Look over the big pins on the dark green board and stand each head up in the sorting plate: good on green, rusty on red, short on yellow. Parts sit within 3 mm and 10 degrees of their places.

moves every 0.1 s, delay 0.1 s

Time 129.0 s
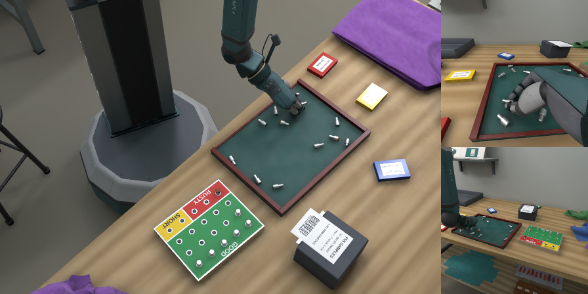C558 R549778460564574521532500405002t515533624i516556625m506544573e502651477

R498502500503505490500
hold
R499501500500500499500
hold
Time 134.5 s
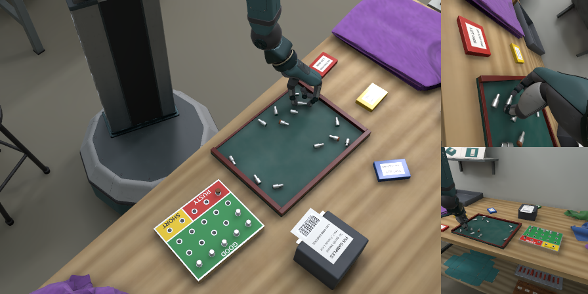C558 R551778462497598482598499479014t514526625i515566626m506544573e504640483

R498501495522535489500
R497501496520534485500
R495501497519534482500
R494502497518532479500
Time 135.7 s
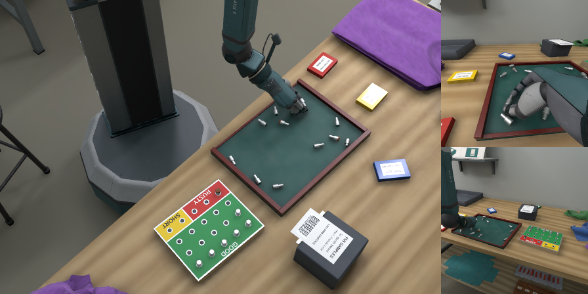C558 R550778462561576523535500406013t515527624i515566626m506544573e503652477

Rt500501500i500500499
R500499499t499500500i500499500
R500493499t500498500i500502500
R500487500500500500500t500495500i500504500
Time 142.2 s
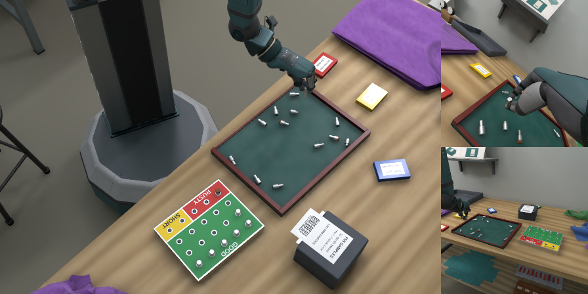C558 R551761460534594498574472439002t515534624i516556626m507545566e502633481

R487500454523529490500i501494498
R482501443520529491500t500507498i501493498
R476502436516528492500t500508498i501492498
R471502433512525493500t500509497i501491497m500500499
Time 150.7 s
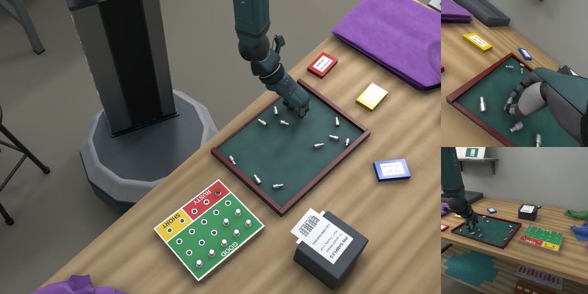C558 R545778455516598514569499427010t515528624i515562625m506543573e500641475

R493503498517533472500
R493503499513525474500
R495503500509517479500
R497502500504509488500
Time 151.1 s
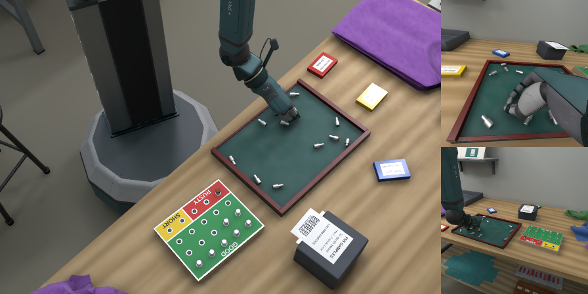C558 R544778455555581520533500406010t515528624i515562625m506543573e500648473

hold
R500501499
hold
Rt500501500
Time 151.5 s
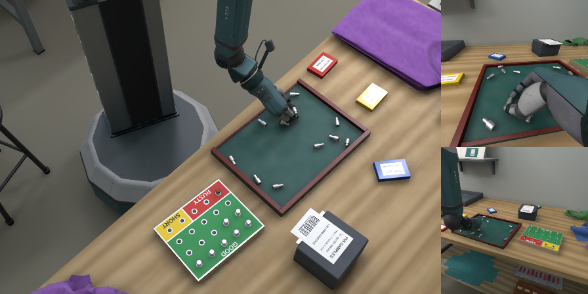C558 R544778455562576519529500404010t516528624i515561625m506543573e500652473

R500500500
R500498500t500499500i500501500
R500492500t500497500i500504500
R501487499t500495500i500505500
R500490500i500507500
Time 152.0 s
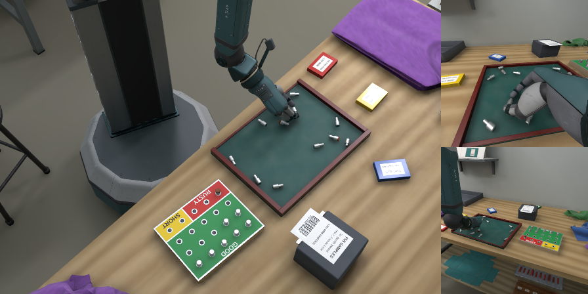C558 R544776455562576519529500404012t516526624i516564625m506543573e500651473

R500496500t500499500m500500501
hold
hold
R500499501496497502500t500505500i500496500
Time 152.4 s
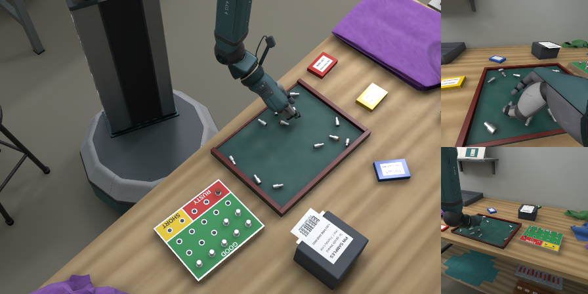C558 R544775455562577519529500404018t516524624i516569625m506543574e500648473

R501497501491492505500
R502495502484485509500i499496500
R502495503477478513500t500501500i500499500
R502496504471473516500m500500499
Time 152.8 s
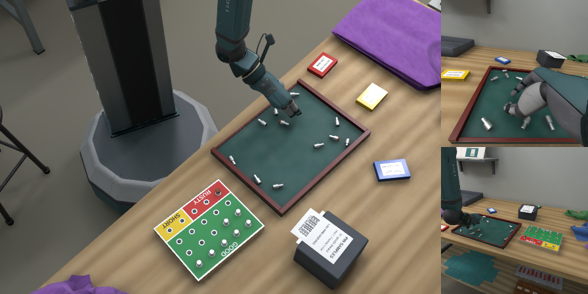C558 R544774455552584514543488411011t516528624i515566625m506543574e500647473

R503497505468470518500i500499500m499500500
R503499506467469518500m500500499
R502499506467469518500
R501500506466469518500m500500501
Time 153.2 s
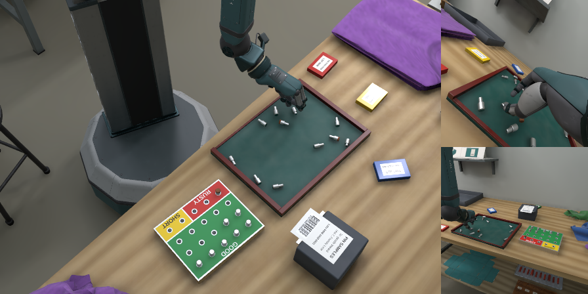C558 R544773456528595489579471447011t516528624i515565625m506543573e501644476

R501501507466469517500t500501500i500499500m500500501
R500503507466470516500m500500499
R499504507466470516500m500500499
R498505506468473515500m500500501
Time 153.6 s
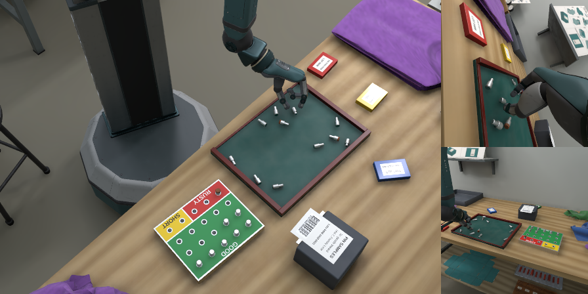C558 R544773457518587453598479499010t516529624i515564625m506543573e503644479

R498505505473477513500t499500500
R499504503482485508500
R500503501490492504500
hold
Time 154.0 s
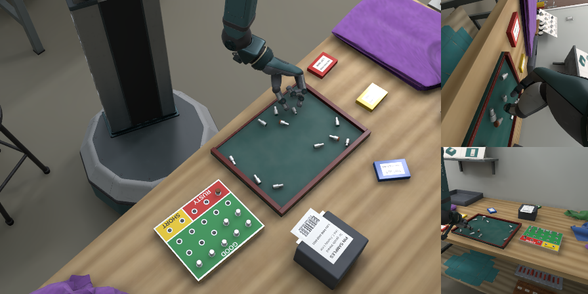C558 R544775458522570432595499530010t515529624i515564625m506543574e505647482

hold
hold
R501504501
R502507501
R501509501
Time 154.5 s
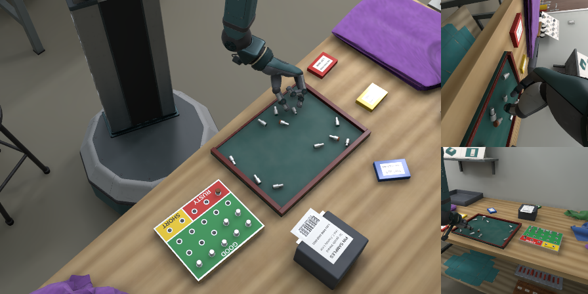C558 R544775458523569432595500531010t515529624i515564625m506543574e505648482

R500508500500500500500
hold
hold
hold
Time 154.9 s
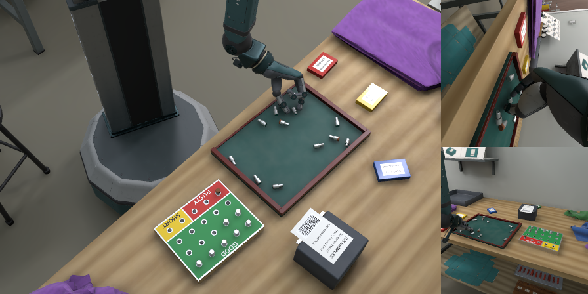C558 R544778458523569432595500531010t515529624i515564625m506543574e505651482

R499503501493497496500t500504500i500495500
R498505502488495492500
R497505502490496493500t500504500i500495500
Rt501504500i501494500
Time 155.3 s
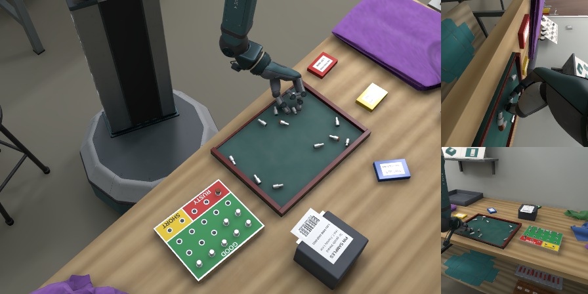C558 R544779458529562427594498535006t514531624i515561626m506543574e505655483

Rt501504500i501494500
Rt501505500i501492499
Rt501500500i501491499
Rt501504499i501492498m500500499
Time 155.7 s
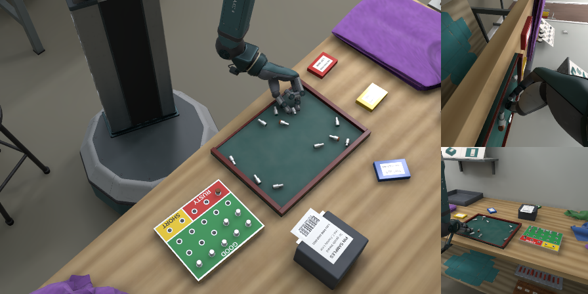C558 R544779458532558425593496536002t514534625i515559627m506543574e505658483

Rt502508497i502489496m500500497
Rt502512496i502487495
Rm500500497
Ri503486495m500500497
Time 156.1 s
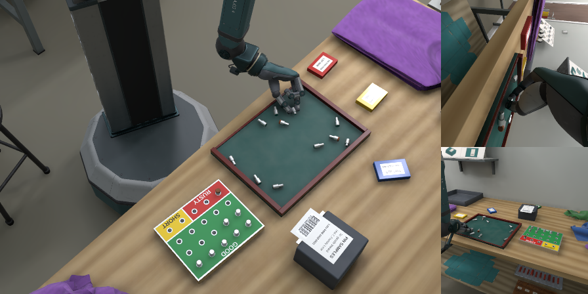C558 R544779458532558425593496536000t514535624i516558626m506543572e505658483

Rm500500497
Rm500500497
hold
R499502500500500501500m500500497
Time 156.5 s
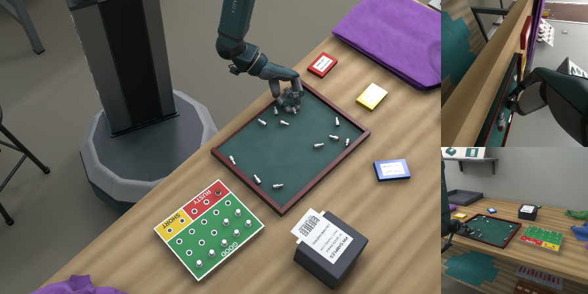C558 R544779458532558425593496536000t514536624i516558626m506544569e505658483

R499499500
R499494500m500500497
R500488499502501500500
R501482499505503498500t501507498i500490497m500501498
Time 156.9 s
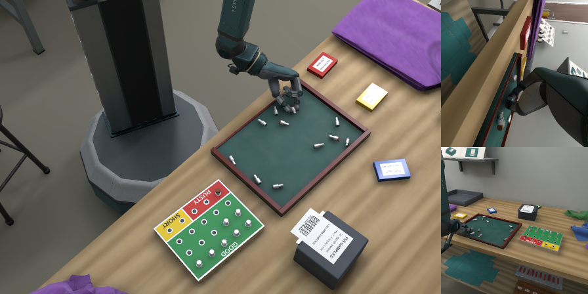C558 R544778458531558425593496536000t514535624i517557626m506544566e505657483

R502481498515509495500t502505499i500493498
R503481497525515492500i500493498m500501501
R503482495531520490500m500500502
R502484494532522489500
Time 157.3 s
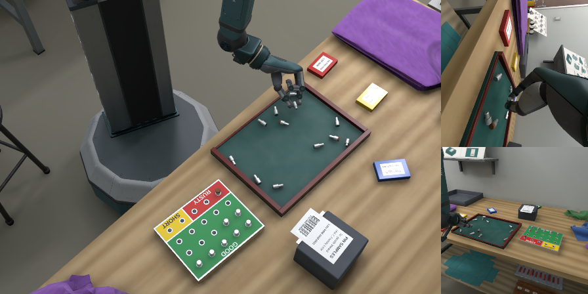C558 R545771458527570434596484523002t515534624i516557626m506545564e505647482

R502487493532523488500
R502490493532524488500
R501491492532525488500
R500492491532525488500
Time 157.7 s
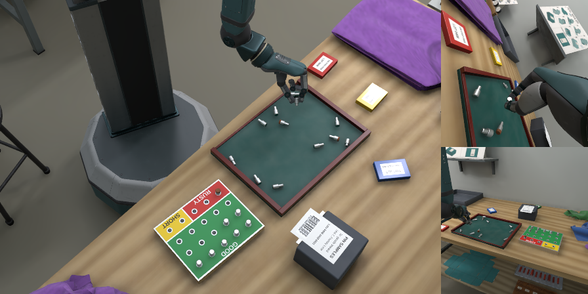C558 R545766457524590464593467481002t516534625i516556626m506544566e502639479

R498494490531526487500
R496496487530527487500t500508498m500500501
R490498476528528487500i501492498
R484499463525530488500t499507498i501494498
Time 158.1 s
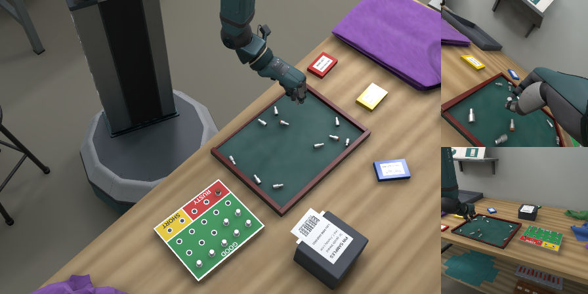C558 R545764454534594495571471436002t515534625i516556626m506544566e499636475

R476500450521530489500t500507498i501492497
R469501441517530490500
R462502438513528491500t500508498m500500499
R458502438510525493500t501509497i502491497m500500498
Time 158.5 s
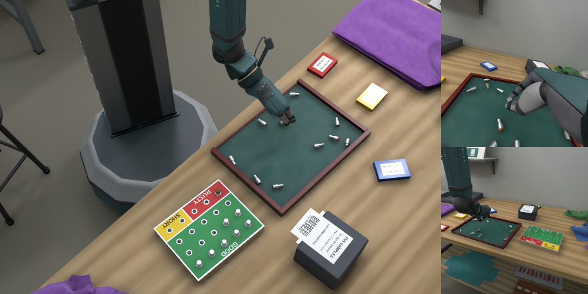C558 R537764436549587506534488407001t515534624i516556626m506544567e492636465

R454502439507523495500t501511497i502490497
R451502441504520496500t501512497i502489497m500500498
R447502444502518498500t501512496i502488496m500500498
R444503446500516500500
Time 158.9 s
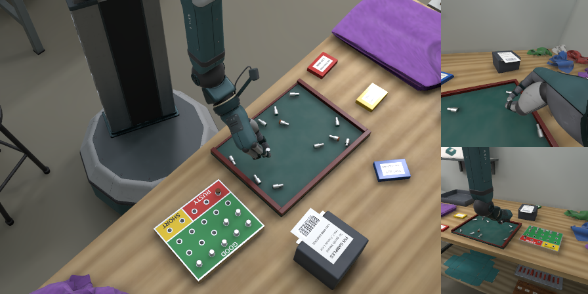C558 R523764415557582500505497400001t515535624i516556626m507545565e479637452

R442503449500515501500
R441504453499514501500t501511497
R438504456499514500500
R437505460499514500500
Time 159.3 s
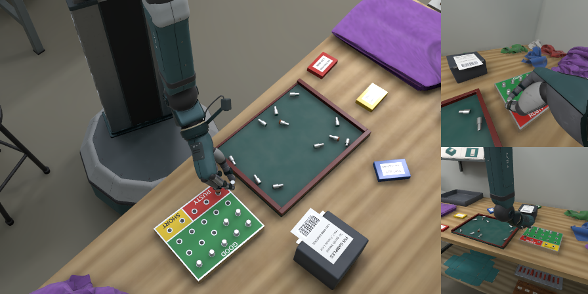C558 R499766391557581487480498402001t514535624i517556626m507545563e464639443

R440508466500513500500
R448511473500511501500
R467512484
R485510494t502512496i501489496
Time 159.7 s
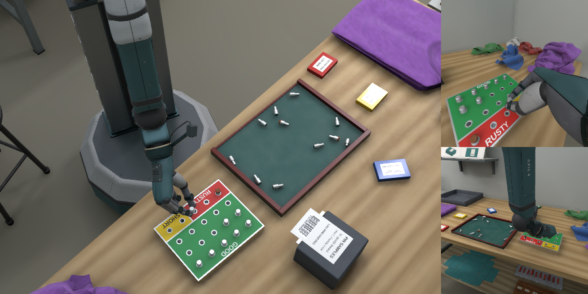C558 R476769377554581477463498407001t514534625i517556626m507545563e450643437

R496506498
R498503500500501500500t502509497i500492497
Rt501506498i500494498m500500501
Rm500500502
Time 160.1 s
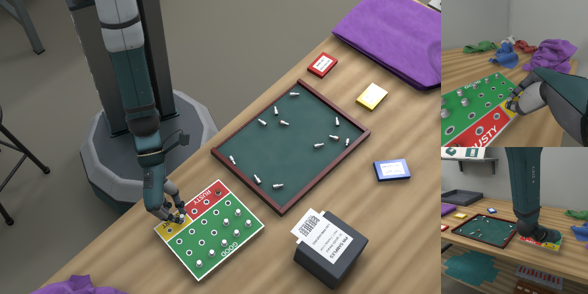C558 R472772375553582476461498408001t515535624i516556626m507545563e448646436

hold
R500503500m500500502
R500507500
R500506500
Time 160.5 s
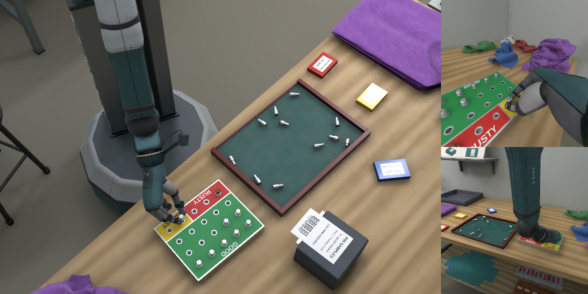C558 R472773375553581476460498408002t515534624i516556626m507544566e448646436

hold
R500500500
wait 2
R500501500
hold
R500501500
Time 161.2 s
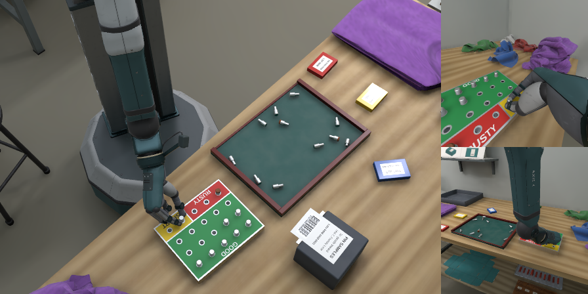C558 R472774375553581476460498408002t515534624i516556626m507545566e448648436

hold
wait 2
R500501500t500504499i500497499
Rt501500500i500499500
Rt500498500i500502500
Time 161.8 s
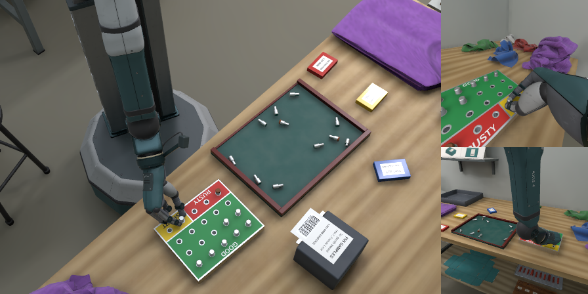C558 R472774375553581476460498408002t515534624i516557626m507545566e448649436

Rt500495500i500504500
Rt499494500i499508499m500500502
Rt500494500i499507499m500498504
Rt500495500i500503499m500499504
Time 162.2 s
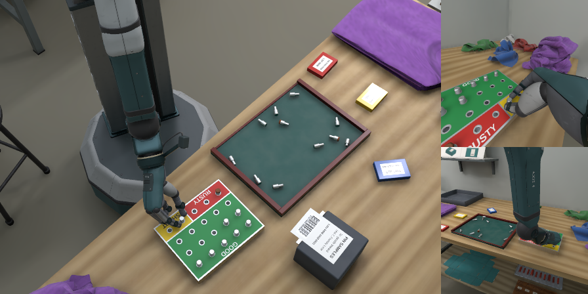C558 R472774375553581476460498408007t515531624i516561626m507545567e448649436

R500499500t500495500i500501500m500499504
R500493500
R503485501500499501500t500499500m500500502
R520480505501494503500t500504500m500500502
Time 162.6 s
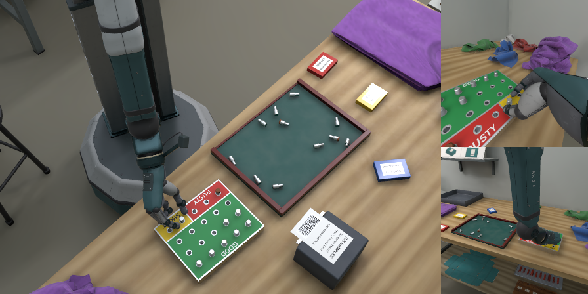C558 R472774375553581476460498408014t515525624i515565625m507543571e448648436

R540480509501488505500
R556486514502484507500m499501502
R563493519502481508500
R567498523502480508500
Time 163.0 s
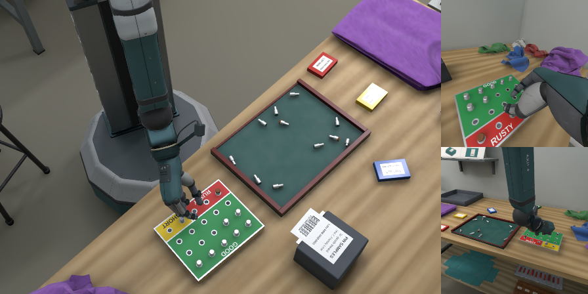C558 R485766379550585484474497404011t515528624i515565626m507543573e455640439

R566501526502480508500
R565504530502480508500
R563507532501480508500
R555513531501482507500
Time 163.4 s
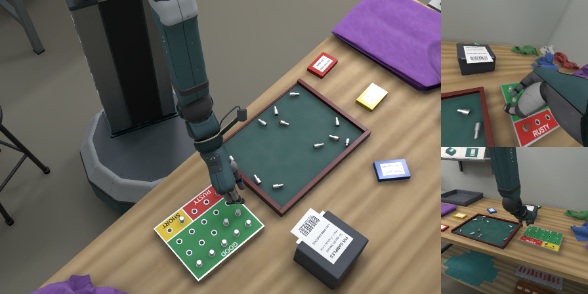C558 R511767389542591499502498400011t515529624i515565626m506544574e470639446

R543517526501486506500
R525515517500492503500
R511510507
R503505502
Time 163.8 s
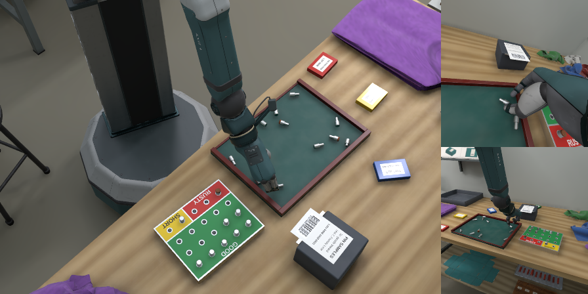C558 R528773400533594508522500402011t515529624i515565626m506544574e479644451

R501502501500500500500
hold
hold
R500504497
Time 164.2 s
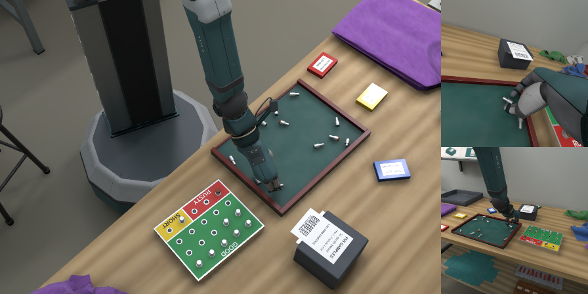C558 R529774400533594508523500403011t515529624i515565626m506544574e480645451

R501507494500499501500
R501509495
R501507497
hold
